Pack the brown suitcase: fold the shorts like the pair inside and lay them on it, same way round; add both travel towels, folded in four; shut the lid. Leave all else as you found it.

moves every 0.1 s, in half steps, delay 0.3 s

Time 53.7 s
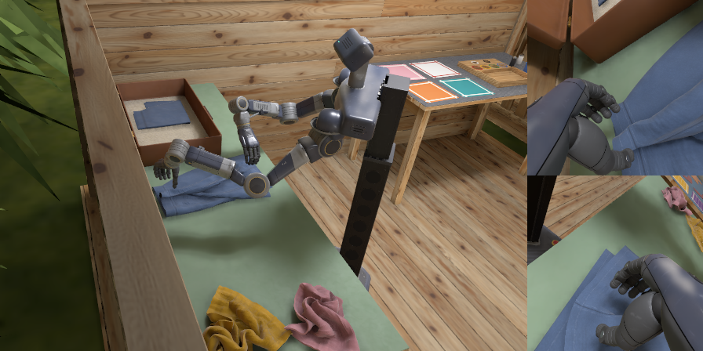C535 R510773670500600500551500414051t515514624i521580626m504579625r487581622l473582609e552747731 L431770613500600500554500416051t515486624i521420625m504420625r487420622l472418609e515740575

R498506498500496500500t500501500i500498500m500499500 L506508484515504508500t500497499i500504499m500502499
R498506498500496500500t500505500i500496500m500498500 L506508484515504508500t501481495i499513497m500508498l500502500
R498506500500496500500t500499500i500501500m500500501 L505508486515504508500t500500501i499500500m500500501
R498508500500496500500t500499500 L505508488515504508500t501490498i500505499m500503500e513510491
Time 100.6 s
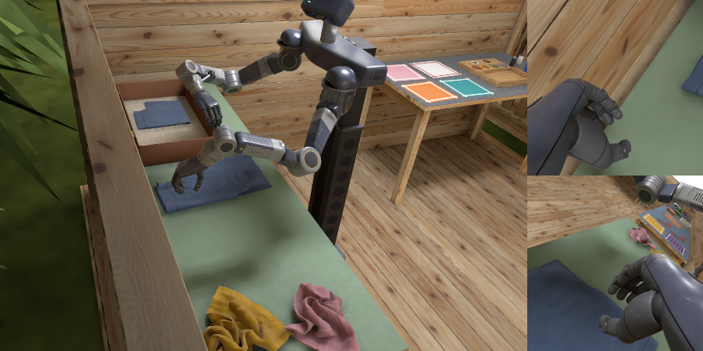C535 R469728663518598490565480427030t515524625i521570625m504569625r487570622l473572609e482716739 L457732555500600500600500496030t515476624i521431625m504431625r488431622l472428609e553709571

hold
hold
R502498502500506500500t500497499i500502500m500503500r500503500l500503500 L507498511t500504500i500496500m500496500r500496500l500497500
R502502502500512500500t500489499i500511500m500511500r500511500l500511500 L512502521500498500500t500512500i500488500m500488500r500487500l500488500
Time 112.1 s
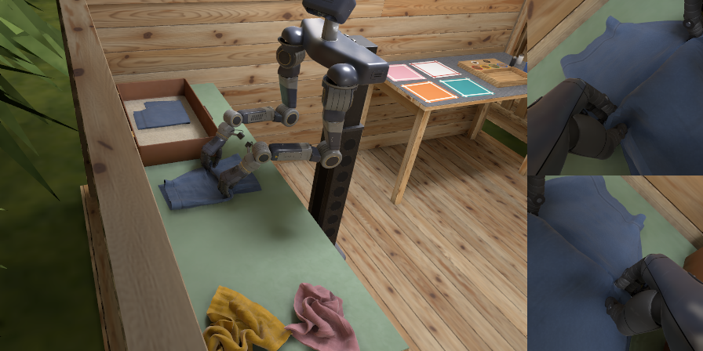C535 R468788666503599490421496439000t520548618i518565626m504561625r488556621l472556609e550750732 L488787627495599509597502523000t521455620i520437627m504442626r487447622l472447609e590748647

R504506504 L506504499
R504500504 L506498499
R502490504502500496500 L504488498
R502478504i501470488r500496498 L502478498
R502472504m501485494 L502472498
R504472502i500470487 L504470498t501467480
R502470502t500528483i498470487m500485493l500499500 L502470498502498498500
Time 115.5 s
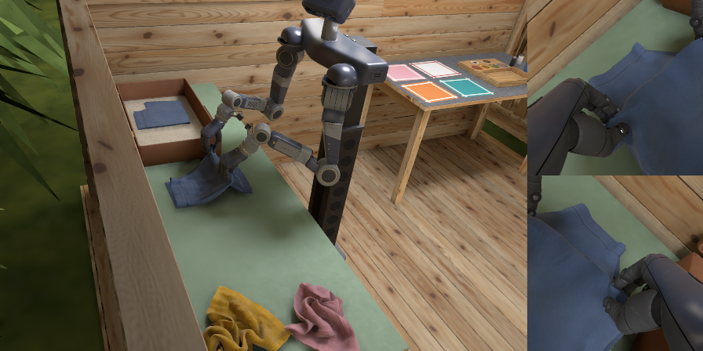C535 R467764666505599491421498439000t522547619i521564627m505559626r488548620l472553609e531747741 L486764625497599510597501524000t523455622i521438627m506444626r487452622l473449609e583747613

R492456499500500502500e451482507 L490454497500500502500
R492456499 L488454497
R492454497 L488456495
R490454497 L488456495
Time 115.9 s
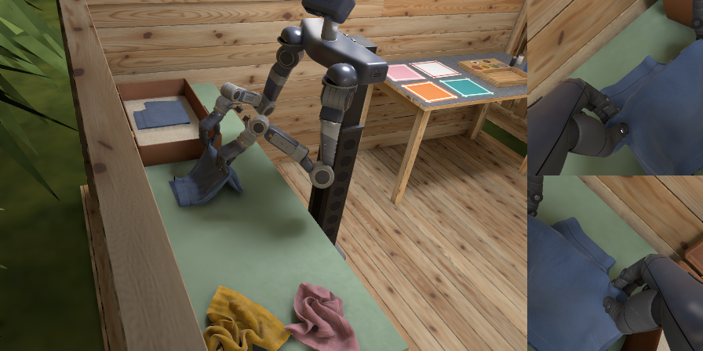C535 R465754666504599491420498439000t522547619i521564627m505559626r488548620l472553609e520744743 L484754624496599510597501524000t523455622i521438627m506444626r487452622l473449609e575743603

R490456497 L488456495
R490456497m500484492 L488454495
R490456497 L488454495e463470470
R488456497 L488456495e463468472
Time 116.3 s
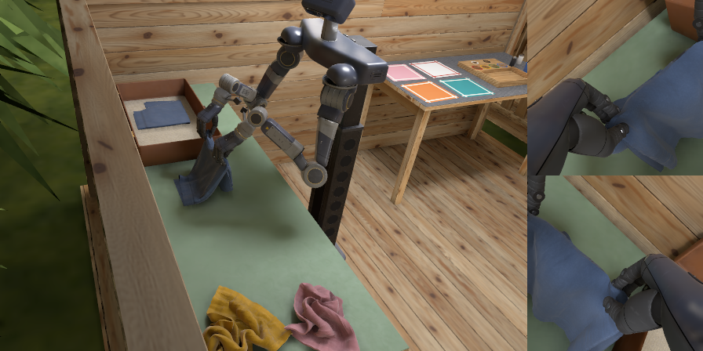C535 R463746665504599491420498439000t522547619i521564627m505559626r488548620l472553609e512740743 L481746623496599510597501524000t523455621i521438627m506444626r487452622l473449609e569740597

R488456495 L488456495
R488456495 L486456495
R486456497 L487456493
R486458497 L487458493
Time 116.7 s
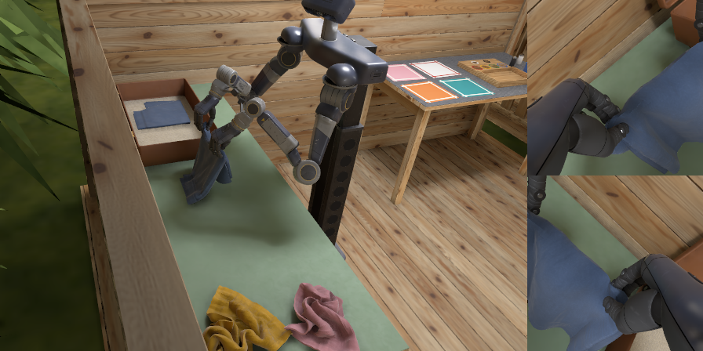C535 R460735664504599491420498439000t522547619i521564627m505558626r488548619l472553609e501733742 L477735622496599510597501524000t523455621i521438627m506444626r487452622l473449609e558732590

R490466497500500502500 L490466495
R494476497 L494476497
R498486500
hold
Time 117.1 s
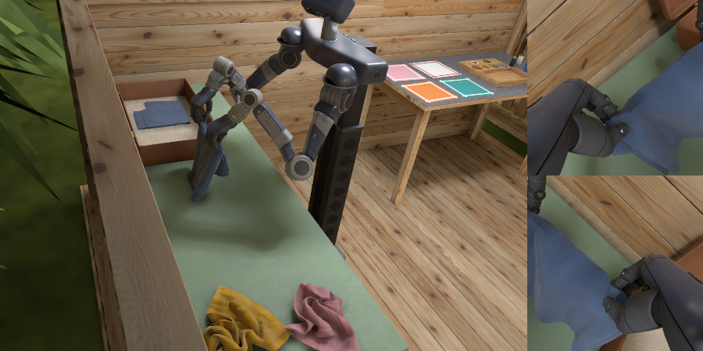C535 R457727662504599491421497439000t522547619i521564627m505558626r488548619l472553609e495729740 L474727620496599510597501524000t523455621i521438627m506444626r487452622l473449609e552727588

L502498500
hold
hold
hold
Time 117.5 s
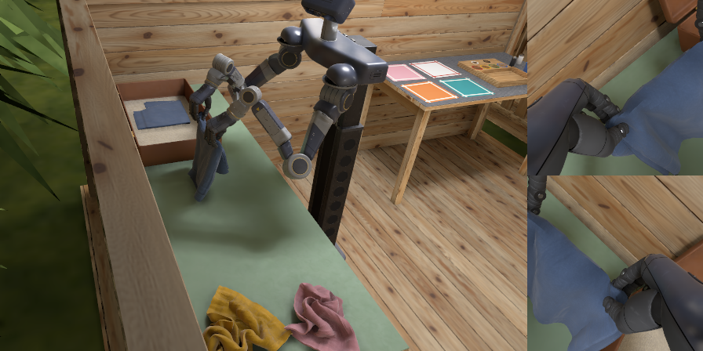C535 R456725662503599491421497439000t522547619i521564627m505558626r488548619l472553609e492727739 L474725620496599510597501524000t523455621i521438627m506444626r487452622l473449609e550725587

R502496502 L502496500
R502488502e495484506 L504486500e498486496
R502474500e497470506 L504472500e500472496
R502460500e498460500 L502460500e500460500
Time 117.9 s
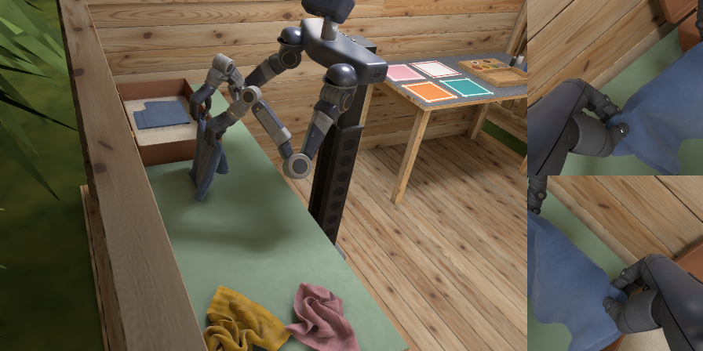C535 R456725662503599491421497439000t522547619i521564627m505558626r488548619l472553609e492727739 L473725620496599510597501524000t523455621i521438627m506444626r487452622l473449609e550725587

R504450502e496454498 L504452502e496454500
R504446502e492452497 L504446502e492452497
R502452502e494456497 L502452500e494456499
R500458502e498460498 L502458500e498460500
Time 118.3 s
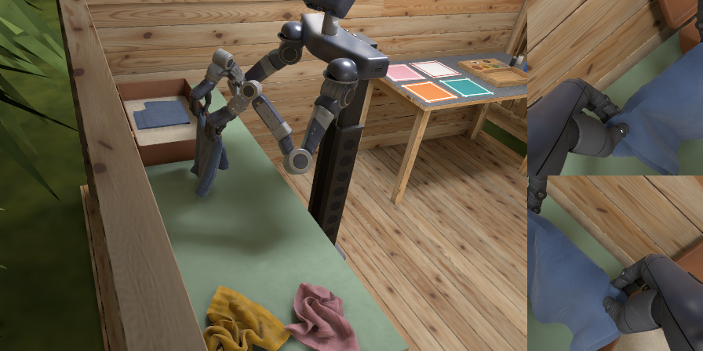C535 R456719662503599491421497439000t522547619i521564627m505558626r488548619l472553609e492721739 L473718620496599510597501524000t523455621i521438627m506444626r487452622l473449609e550720587

R502460500e500460500 L502460500e500460500
R504460500e500458500 L502460500e500458500
R502458502e500460500 L502460500e500460500
R502460502e500460500 L504460500e500460500
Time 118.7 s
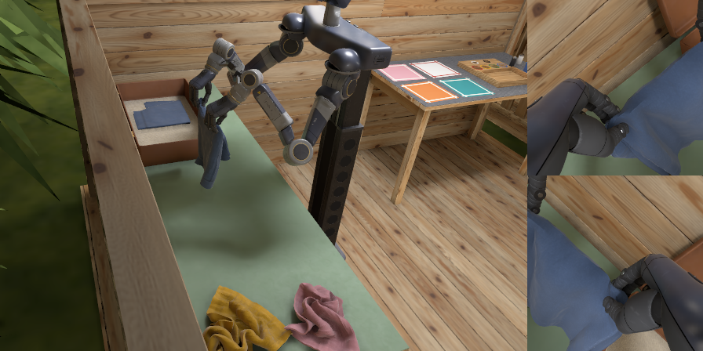C535 R456707662504599491421497439000t522547619i521564627m505558626r488548619l472553609e491709739 L473707620496599510597501524000t523455621i521438627m506444626r487452622l473449609e549708586

R502460500e500460500 L504458500e500460500
R502458500e500458500 L502458500e498458500
R504456502e498458500 L502456502e498458500
R504460502e500460500 L504460502e500460500
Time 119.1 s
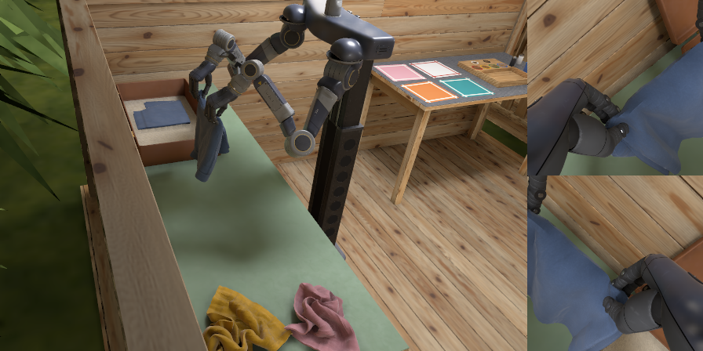C535 R456698662503599491421497439000t522547619i521564627m505558626r488548619l472553609e491700739 L474698620496599510597501524000t523455621i521438627m506444626r487452622l473449609e549699586

R502472502e508466503 L504472500e508468503
R502486502e506482501 L502486500e506482503
hold
R502498500
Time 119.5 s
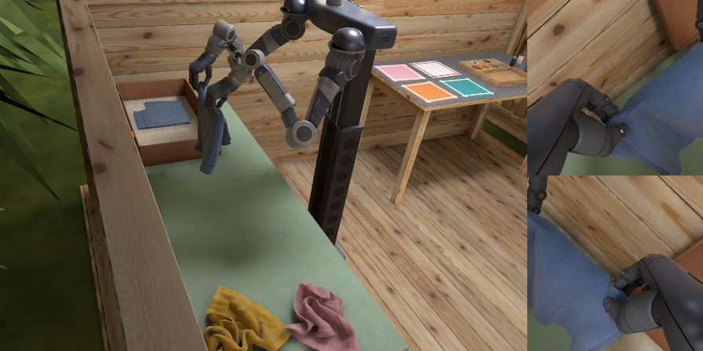C535 R456691662503599491421497439000t522547619i521564627m505558626r488548619l472553609e491693739 L473691620496599510597501524000t523455621i521438627m506444626r487452622l473449609e549692586

hold
hold
hold
hold
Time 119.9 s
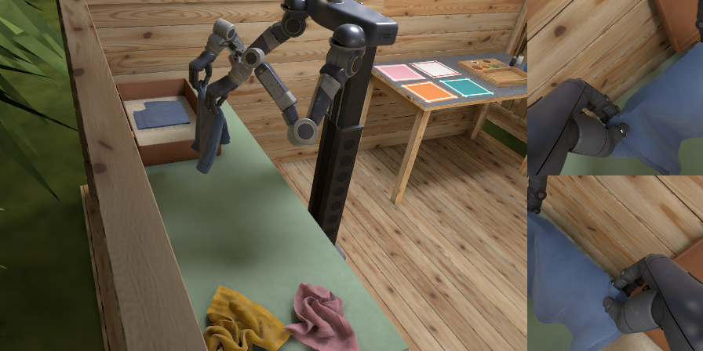C535 R456690662503600491421497439000t522547619i521564627m505558626r488548619l472553609e492692740 L473690620496599510597501524000t523455621i521438627m506444626r487452622l473449609e550690587

hold
hold
hold
hold
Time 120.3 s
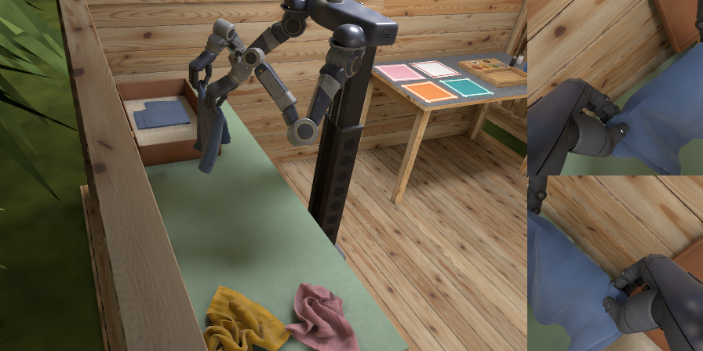C535 R456690662503599491421497439000t522547619i521564627m505558626r488548619l472553609e492691740 L473690620496599510597501524000t523455621i521438627m506444626r487452622l473449609e550690587

hold
hold
hold
hold
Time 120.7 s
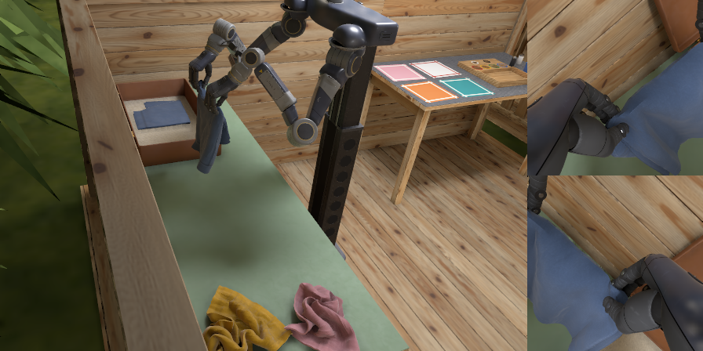C535 R456690662503599491421497439000t522547619i521564627m505558626r488548619l472553609e492691740 L473690620496599510597501524000t523455621i521438627m506444626r487452622l473449609e550690587

hold
hold
hold
hold
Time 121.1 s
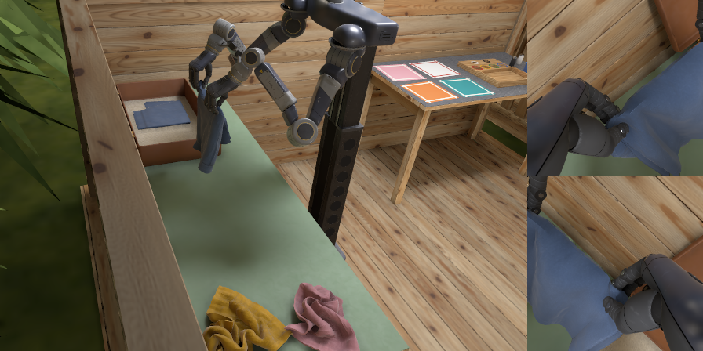C535 R456690662503599491421497439000t522547619i521564627m505558626r488548619l472553609e492691740 L473690620496599510597501524000t523455621i521438627m506444626r487452622l473449609e550690587

hold
hold
hold
hold
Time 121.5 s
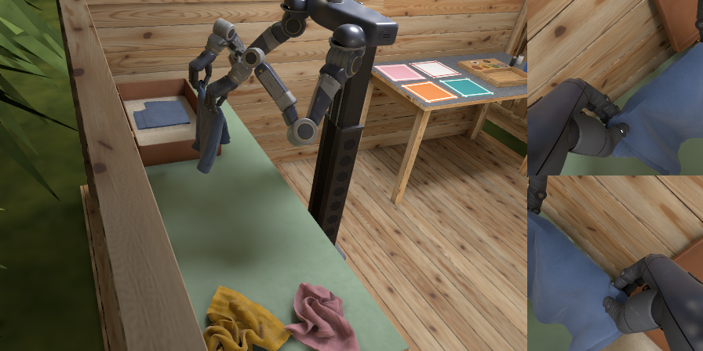C535 R456690662503599491421497439000t522547619i521564627m505558626r488548619l472553609e492691740 L473690620496599510597501524000t523455621i521438627m506444626r487452622l473449609e550690587

hold
hold
hold
hold
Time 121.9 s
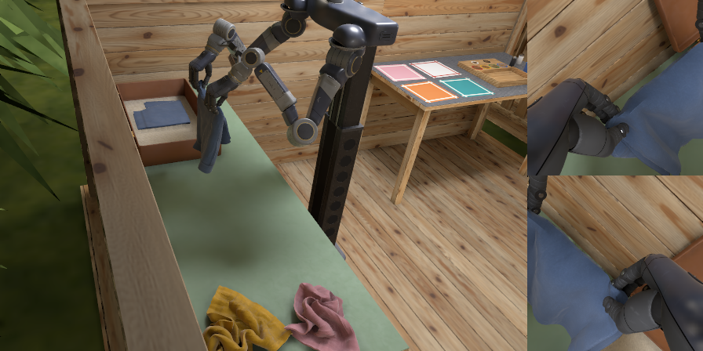C535 R456690662503599491421497439000t522547619i521564627m505558626r488548619l472553609e492691740 L473690620496599510597501524000t523455621i521438627m506444626r487452622l473449609e550690587

hold
B500499500
B500495500
B500489500
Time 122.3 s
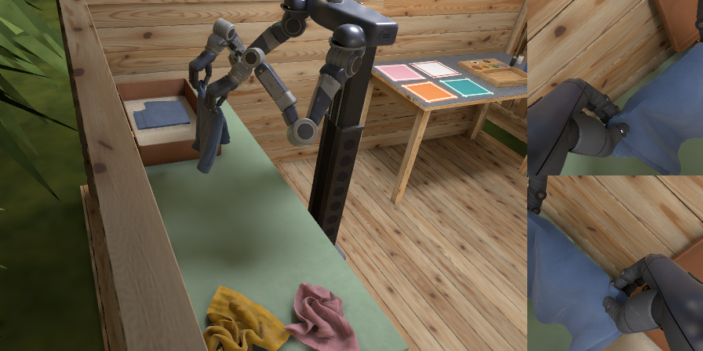C535 R456690662503599491421497439000t522547619i521564627m505558626r488548619l472553609e492691740 L473690620496599510597501524000t523455621i521438627m506444626r487452622l473449609e550690587

L502498504498500500500 B501482500
B501475500
B501469500
B501464500
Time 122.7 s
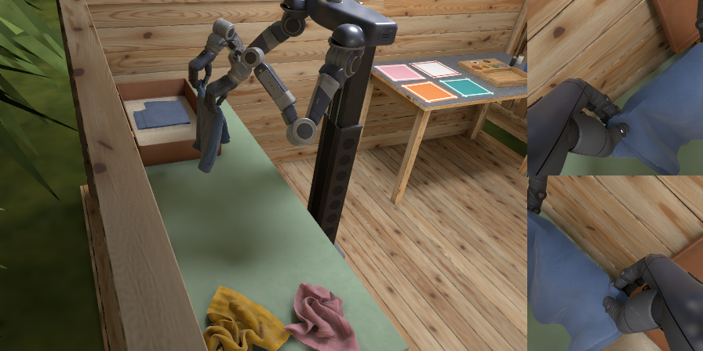C535 R455690664503600491421497439000t522547619i521564627m505558626r488548619l472553609e491691742 L473690622496599510597501524000t523455621i521438627m506444626r487452622l473449609e549690589

B502460500
B502455500
B502450500
B502446500
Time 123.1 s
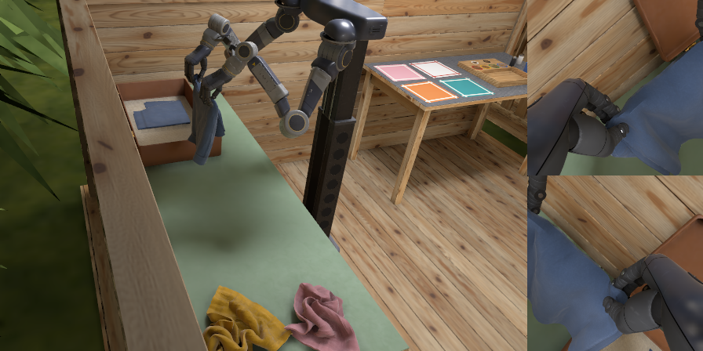C535 R449690678503599491421497439000t522547619i521564627m505558626r488548619l472553609e486692754 L466690636496599509597501524000t523455621i521438627m506444626r487452622l473449609e544690601

B502442500
B502439500
B502437500
B503435500
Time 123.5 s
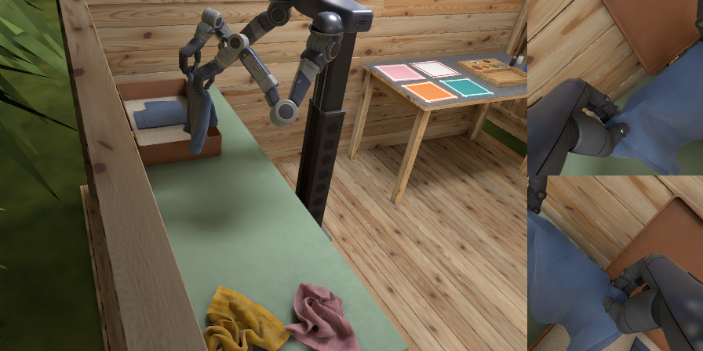C535 R440690699503600491421497439000t522547619i521564627m505558626r488548619l472553609e477691774 L458690656496599510597501524000t523455621i521438627m506444626r487452622l473449609e535690621

B503434500
B502433500
B502433500
L504496502 B503434500
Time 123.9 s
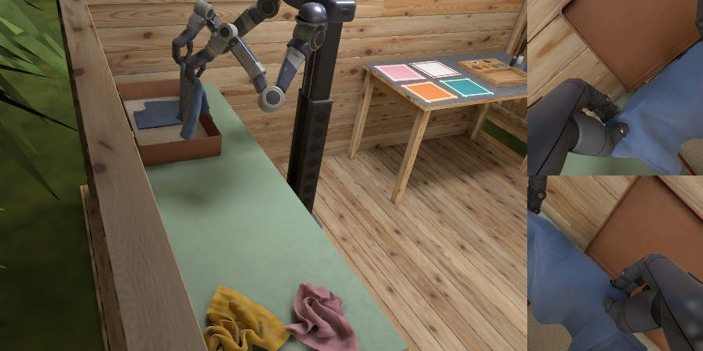C535 R429690725503600491421497439000t522547619i521564627m505558626r488548619l472553609e466691799 L446690683496599509597501524000t523455621i521438627m506444626r487452622l473449609e524690646

B503435500
B502436500
B502439500
B502442500
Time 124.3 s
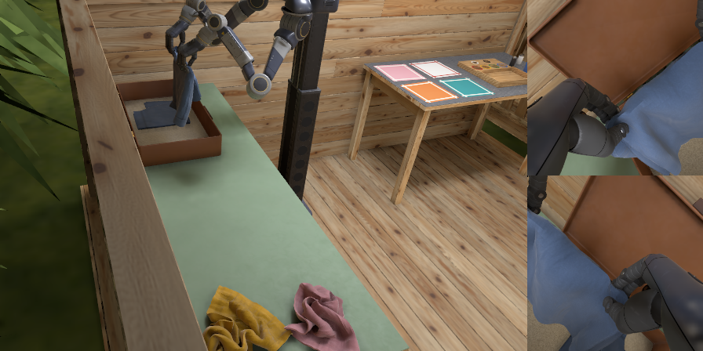C535 R415690756503599490421497439000t522547619i521564627m505558626r488548619l472553609e452691833 L433690714496599509597501524000t523455621i521438627m506444626r487452622l473449609e509690680

B502445500
B502449500
B502453500
B502458500
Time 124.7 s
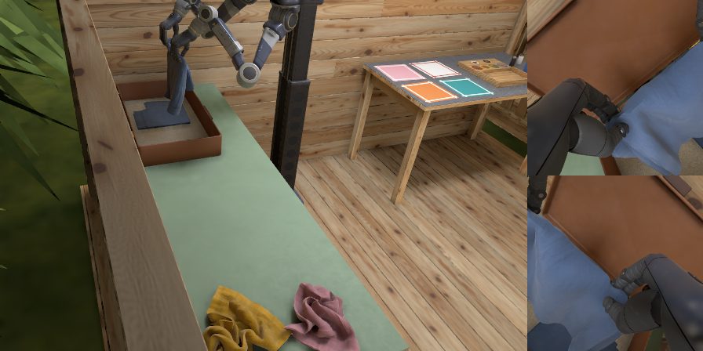C535 R406690778504599490421497439000t522547619i521564627m505558626r488548619l472553609e444691852 L424690735496599509597501524000t523455621i521438627m506444626r487452622l473449609e502690699

B501463500
B501469500
B501475500
B501481500
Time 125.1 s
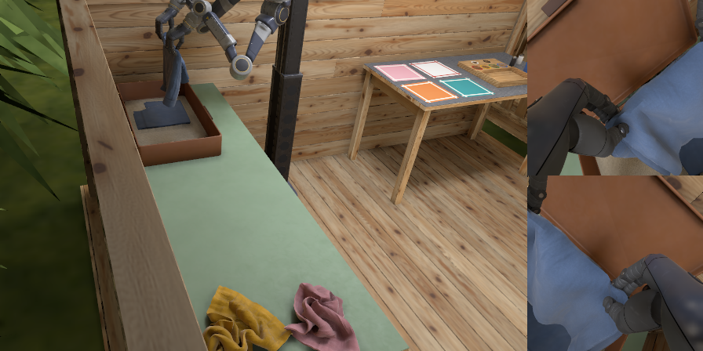C535 R398690796504599490421497439000t522547619i521564627m505558626r488548619l472553609e435691871 L415690754496600509597501524000t523455621i521438627m506444626r487452622l473449609e493690718

B500487500
B500493500
hold
hold
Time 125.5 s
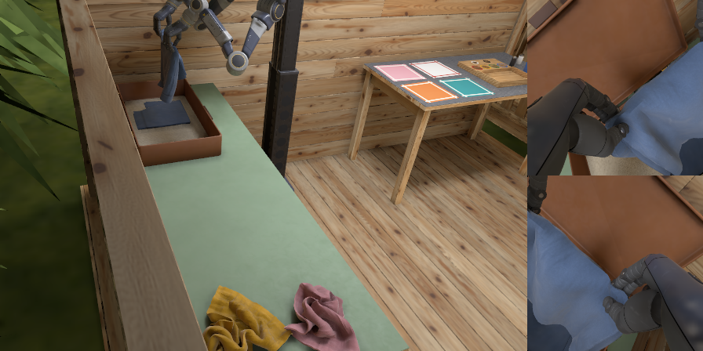C535 R394690806504599490421497439000t522547619i521564627m505558626r488548619l472553609e430691882 L411690764496600509597501524000t523455621i521438627m506444626r487452622l473449609e489690729

hold
hold
hold
hold
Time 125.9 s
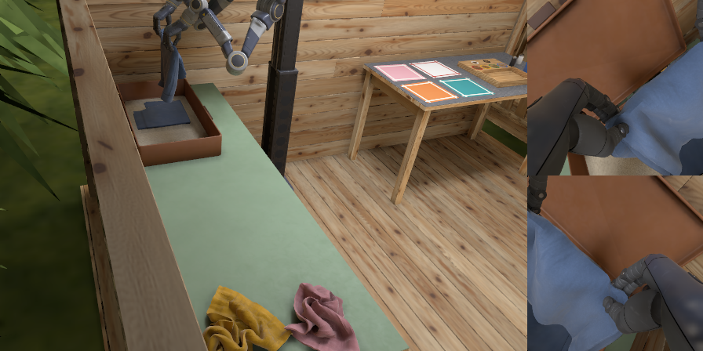C535 R394690806503600491421497439000t522547619i521564627m505558626r488548619l472553609e430691884 L411690764496599509597501524000t523455621i521438627m506444626r487452622l473449609e488690731

R500502502498500504500 L500502502498500504500
R498506500497500508500 L496506500497500508500
R494512499495500514500 L494512497495500514500
R490514499492500517500 L490516497492500517500
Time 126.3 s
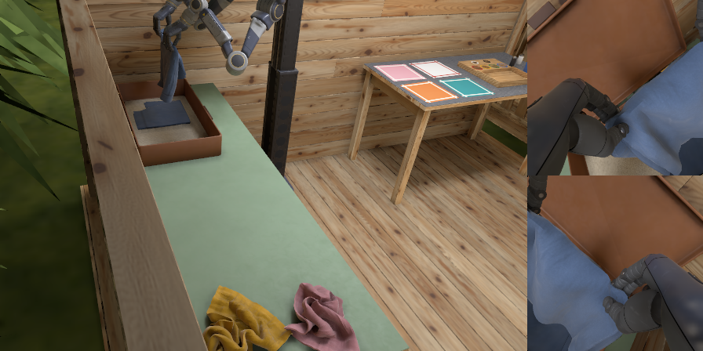C535 R394690806503599490421497439000t522547619i521564627m505558626r488548619l472553609e430691884 L411690764496599509597502524000t523455621i521438627m506444626r487452622l473449609e488690731

R488516499492500519500 L488518499492500519500
R488518501492502519500r500499500 L488518499492500519500
R488520501492502519500i498467485 L488518499492500519500
R488518499492500519500 L488518499490500519500
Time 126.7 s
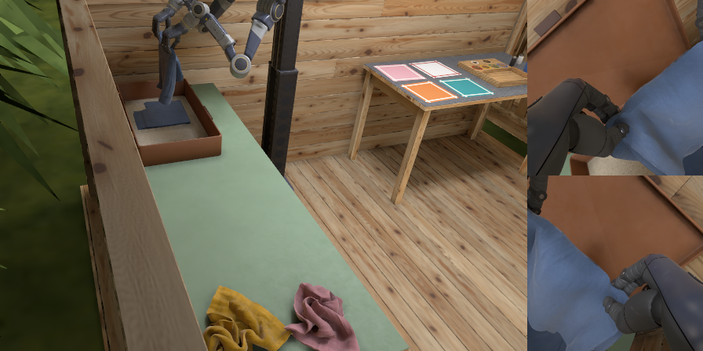C535 R391693806493599486422486440000t522547619i521565627m505558626r488548619l472553609e435696886 L408694763485599505596513523000t523455621i521438627m506444626r487452622l473449609e492694732

R488516499492500519500r500498499 L488518499490500521500
R488518499492500519500 L488518499492500521500
R490518499492500519500 L488518499492500519500
R488520499492502519500 L488518497492500519500
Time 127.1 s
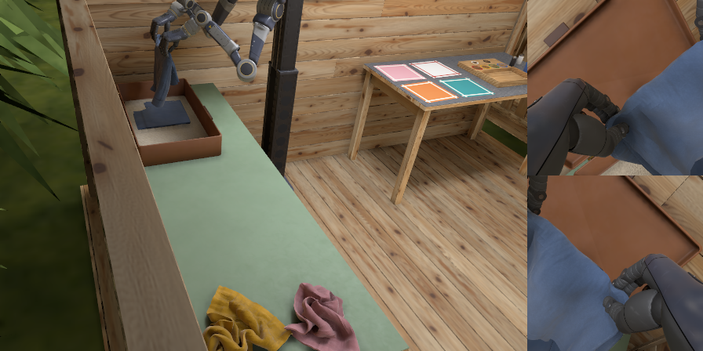C535 R387698805479596480425471441000t522548619i521565627m505558626r488547620l472553609e444702887 L404698763471596498593528522000t523455621i521438627m506444626r487452622l473449609e499700736

R488520499490502519500 L488520497492500519500
R488518499490500519500 L488520499492500519500e534518527
R488518501492500519500 L488518499492500519500
R488520501492500519500 L488518497492500521500
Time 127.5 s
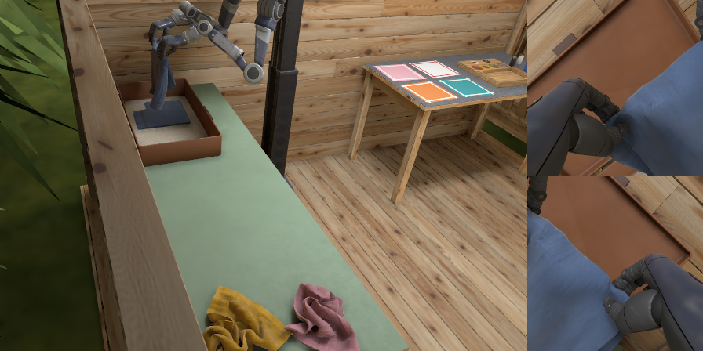C535 R383702804465590474430457444000t522548619i521565627m505558626r488546619l472553609e456708887 L401702762457590493588543519000t523455621i521438627m506444626r487452622l473449609e508706742

R488520499492500519500 L488520499492500521500
R488518499492502519500 L486520499492500519500
R488518501492502519500 L486518499492500519500
R488520499492500519500 L488518497492500519500
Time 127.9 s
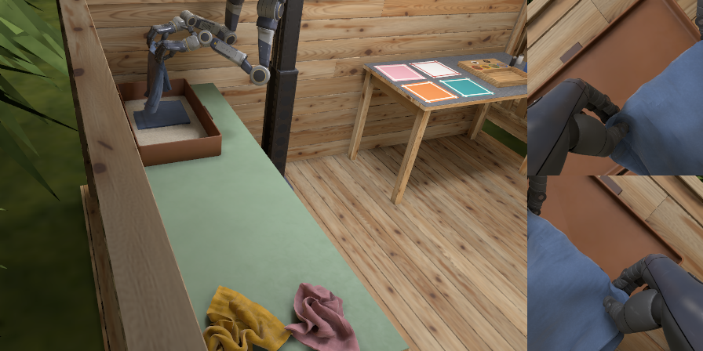C535 R380707804453582469437444447000t522548619i521565627m505558626r488546619l472553609e467712886 L397707761444582488581557516000t523454621i521438627m506444626r487452622l473449609e515710750

R490514499492500515500 L492514499492502515500
R494508501495500512500 L496510500495500512500
hold
R502500502
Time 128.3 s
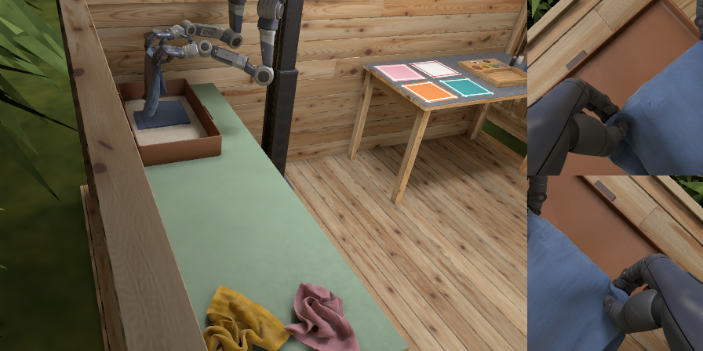C535 R376711803442573464445432451000t522548619i521565627m505558626r488546619l472553609e476714883 L393711761434573483572568512000t523454621i521438627m506444626r487452622l473449609e520713759

L502496498
hold
hold
L504498500
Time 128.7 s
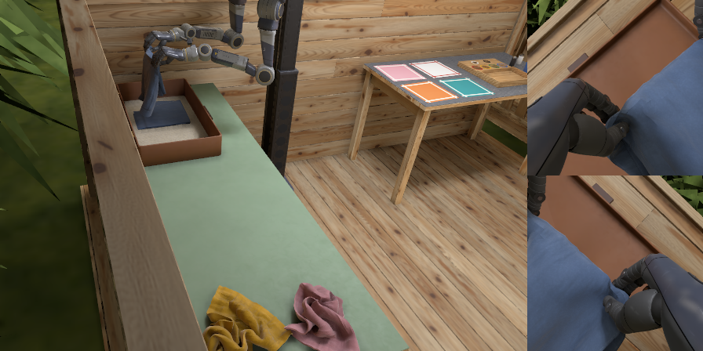C535 R375711803439570463448430452000t523548619i521565627m505558626r488546619l472553609e478714882 L392712760431570482570571511000t523454621i521438627m506444626r487452622l473449609e521714763

hold
hold
hold
hold
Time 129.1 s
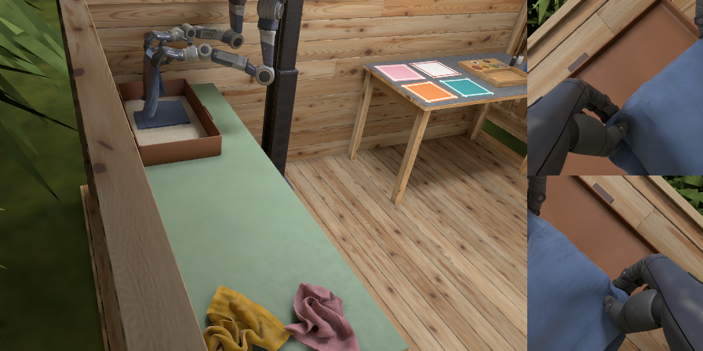C535 R375711803439571463448430452000t523548619i521565627m505558626r488546619l472553609e478714882 L392712760431570482570571511000t523454621i521438627m506444626r487452622l473449609e521714763

hold
hold
hold
hold
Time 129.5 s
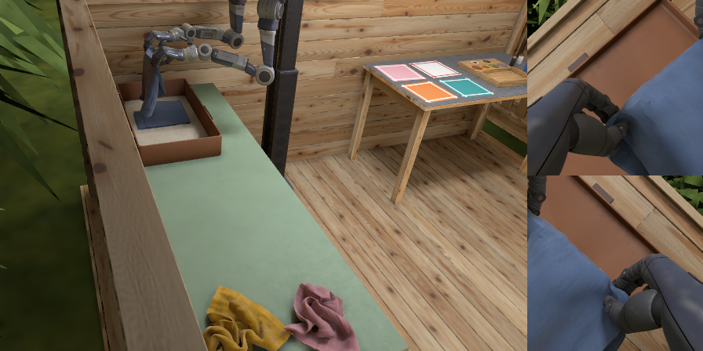C535 R375711803439571463448430452000t523548619i521565627m505558626r488546619l472553609e478714882 L392712760431570482570571511000t523454621i521438627m506444626r487452622l473449609e521714763

hold
hold
hold
hold
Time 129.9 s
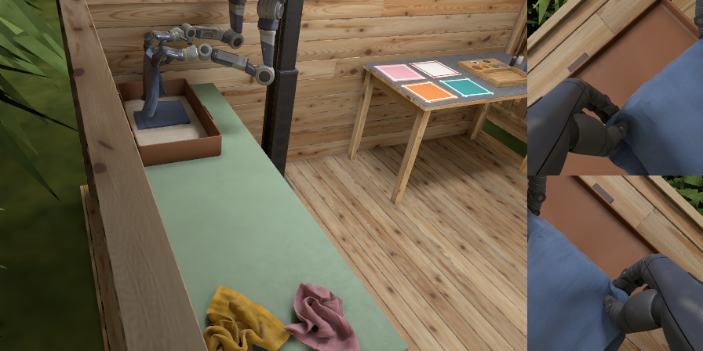C535 R375711803439571463448430452000t523548619i521565627m505558626r488546619l472553609e478714882 L392712760431570482570571511000t523454621i521438627m506444626r487452622l473449609e521714763

hold
R498500500 L498498498
R490500495 L490498495
R483500492 L483500490
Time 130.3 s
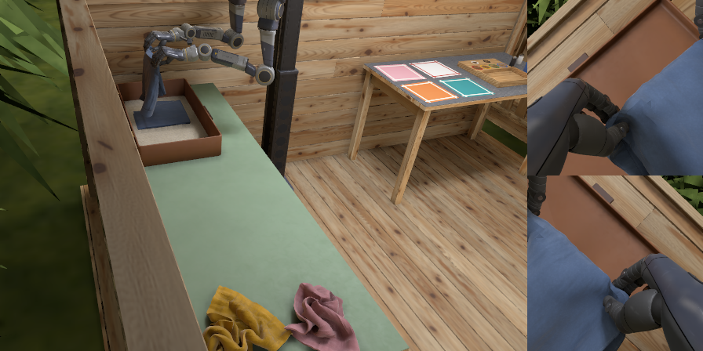C535 R375711803439571463448430452000t523548619i521565627m505558626r488546619l472553609e478714882 L392712760431570482570571511000t523454621i521438627m506444626r487452622l473449609e521714763

R477500490 L477500488
R473500489 L475500488
R475500490 L475500488
R477500490 L477500490500502500500
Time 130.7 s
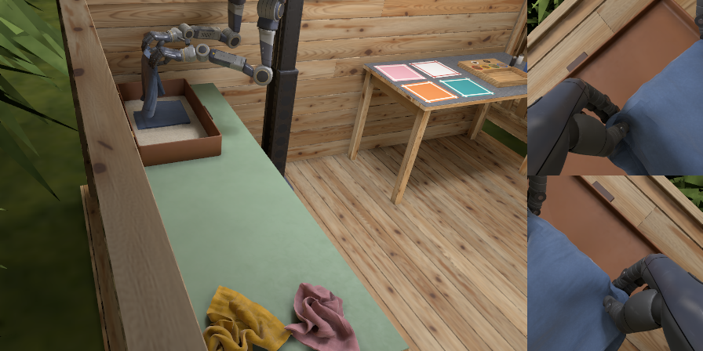C535 R371712801439571463448430451000t523548619i521565627m505558626r488546619l472553609e472713883 L388712758431570482570571511000t523454621i521438627m506444626r487452622l473449609e517712757

R479502490 L479500490
R479504492 L479502488500500502500
R479504492498502500500 L479504488
R479504492 L479506490
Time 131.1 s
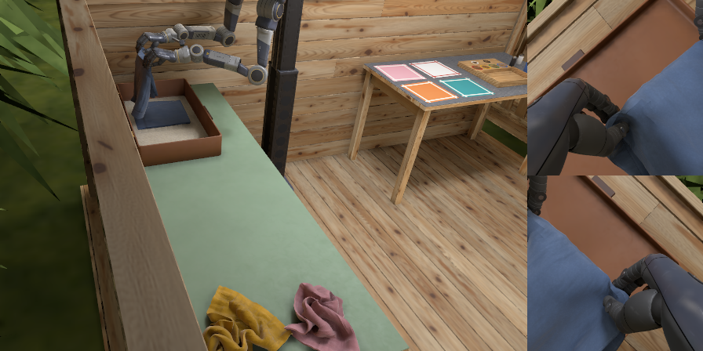C535 R366713798439571463448430451000t523548619i521565627m505558626r488546619l472553609e466712883 L383712756431571483570571510000t523454621i521438627m506444626r487452622l473449609e513711753

R479506492 L479506490
R479508492 L481508492
R481512492 L483510492
R482514494 L483514492
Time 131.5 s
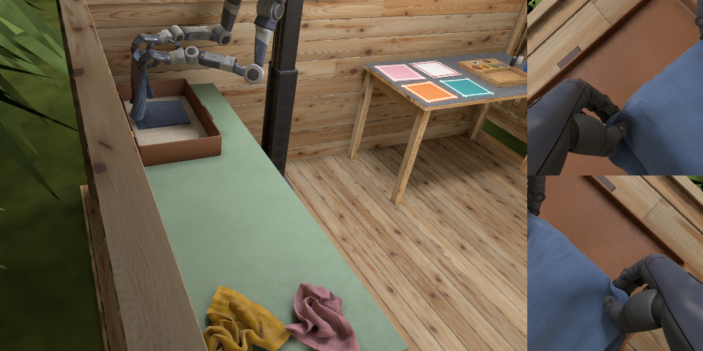C535 R360714796439571463447430452000t523548619i521565627m505558626r488546619l472553609e461711882 L377714753431570482570571510000t523454621i521438627m506444626r487452622l473449609e508709751

R484516494 L485516492
R488514497 L489514493
R492510497 L492508495
hold
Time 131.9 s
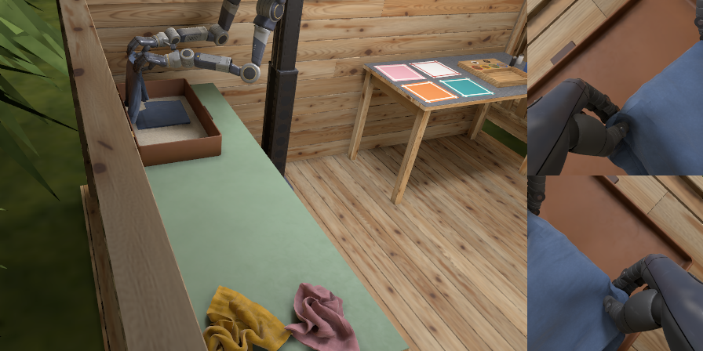C535 R355718794439571463447430452000t523548619i521565627m505558626r488546619l472553609e457709880 L372718752431570483570571510000t523454621i521438627m506444626r487452622l473449609e504708750

L502498500
hold
hold
R502498502
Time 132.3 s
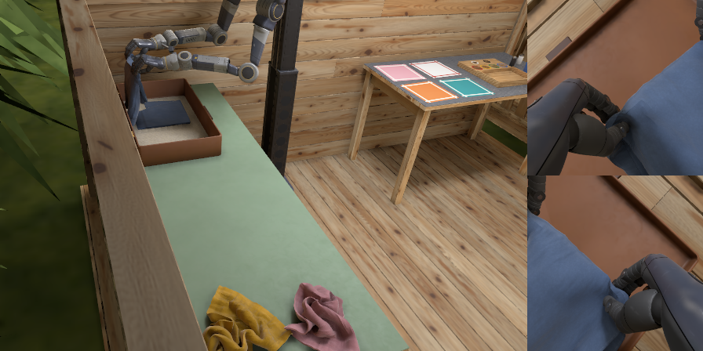C535 R354720793439570463447430452000t523548619i521565627m505558626r488546619l472553609e455709878 L370720751431570482570571510000t523454621i521438627m506444626r487452622l473449609e502708751

hold
L504496500
L504494500
hold
hold
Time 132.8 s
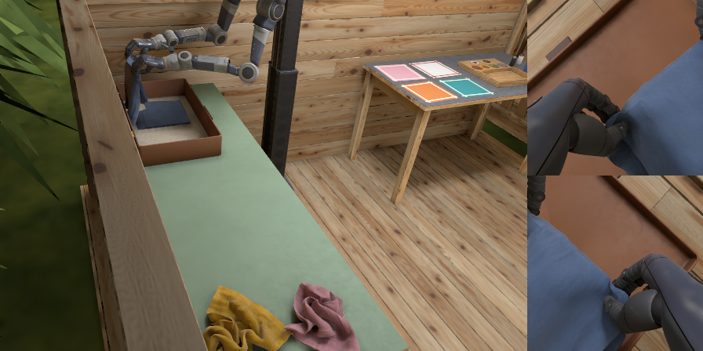C535 R354720793439570463447430452000t523548619i521565627m505558626r488546619l472553609e455709878 L370720751431570482570571510000t523454621i521438627m506444626r487452622l473449609e502708751

hold
R502504502 L502502500
R504508502 L504510500
R506514503500500502500 L506516501e502502504
R506518505 L506518503
